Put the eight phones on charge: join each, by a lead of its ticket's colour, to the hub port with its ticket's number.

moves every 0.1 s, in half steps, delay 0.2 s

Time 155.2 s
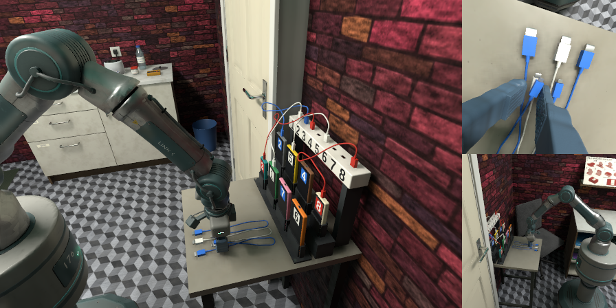C531 R483656385498599515485485598013e418523374

hold
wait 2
R509476496498496500500
R521452488496486497500
R528444483493454493500
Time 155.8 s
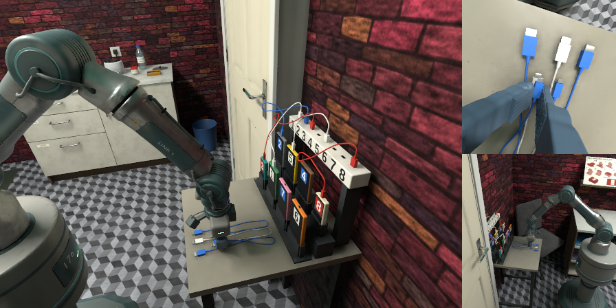C531 R483656385498599515485485598009e418523374

R527456482492422490500
R528468486491402489500
R526470489489396490500
R524464491487396490500
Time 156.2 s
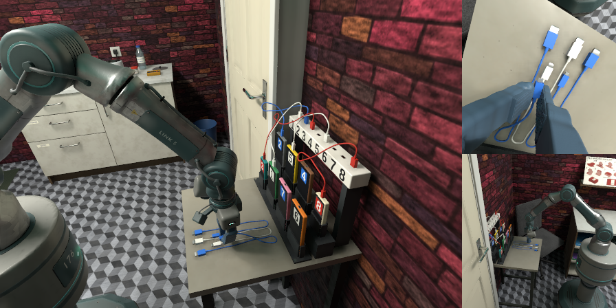C531 R487648382499599511457490590009e416521374

R529452492485404487500
R533436500480434458500
R537420509483466424500
R530406523498484403500
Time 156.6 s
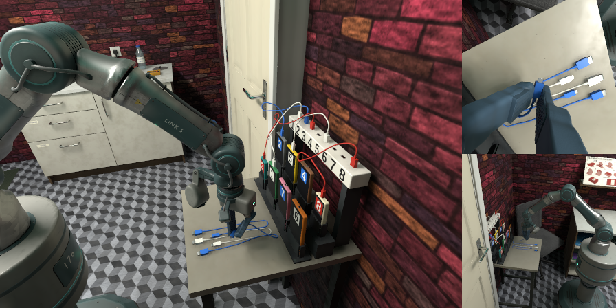C531 R493641380501600502409500541009e415520376

R527404531510486402500
R527406530519486406500
R525406531526486408500
R528408539539486412500
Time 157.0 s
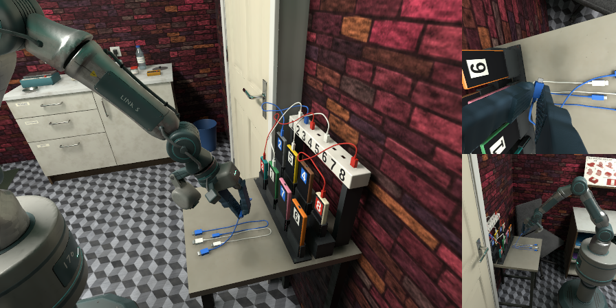C531 R500624383555583502419553523009e398503377

R536412536555486417500
R544428532568484430500
R543446530574480443500
R542462526566484466500
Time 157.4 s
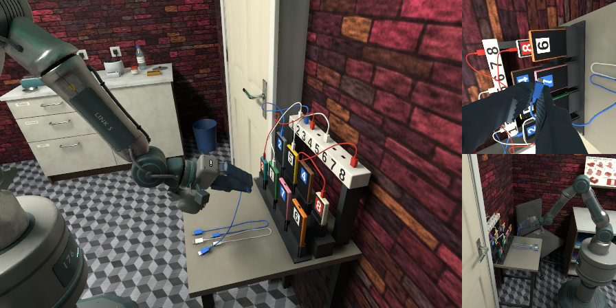C531 R508605390592528526463584539009e402506373

R541476521557490488500
R542484521553496508500
R543494519553498519500
R544496520556498523500
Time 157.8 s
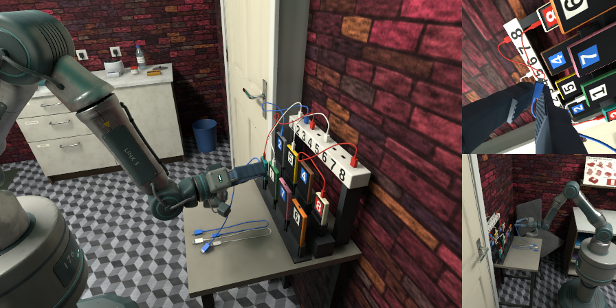C531 R516599395592497539474570567009e412516371

R543496518558498526500
R543494519555498524500
R541494519549498522500
R541496518540498516500
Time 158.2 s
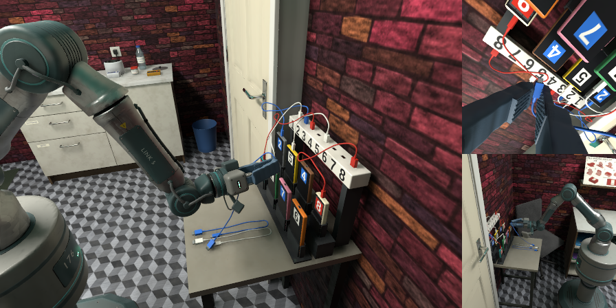C531 R525598399592496539465535587009e416520373

R541496519530498513500
R544496518518500509500
R543496516
R542494513502500501500
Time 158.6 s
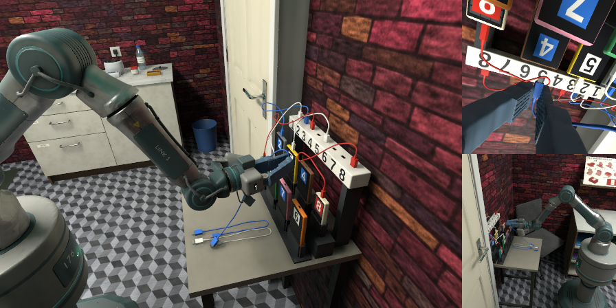C531 R534597402592496539461504592009e418523375

R543496512
R531498508
R514496503
R500496500
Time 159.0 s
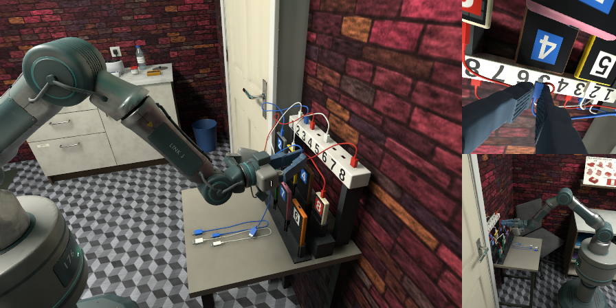C531 R543597405592496539461499592009e421528377

hold
hold
hold
R502500501500502500500
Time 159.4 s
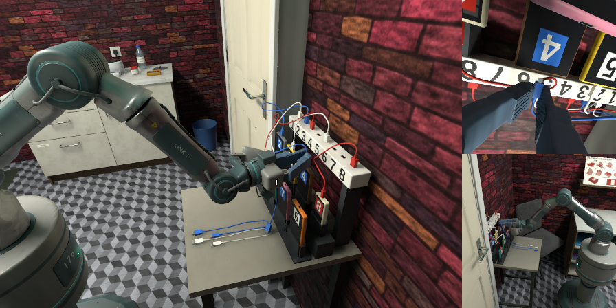C531 R546597406592496539461499592009e422529377

R506502500503504499500
R506502502
R501502503500502500500
R497502501
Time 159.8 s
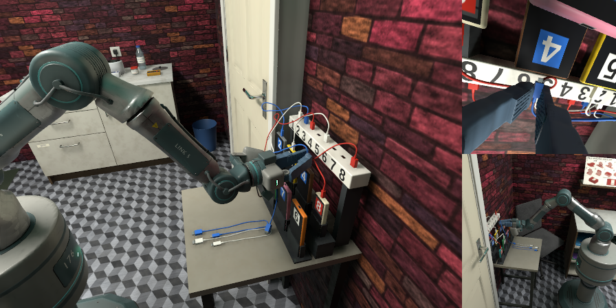C531 R546597406592496538462499592009e422529377

R497504501
R498506499
R498510499
R498516499
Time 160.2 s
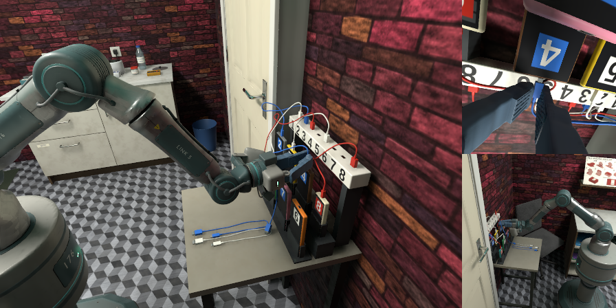C531 R547599406593496537463499593009e423531378

R497522501
R497526501
R497526501
R498524499
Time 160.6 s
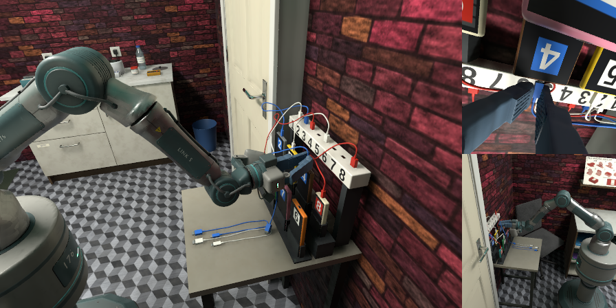C531 R547600406593495537462499593009e424532378

hold
R496518499
R496510500
R496506500
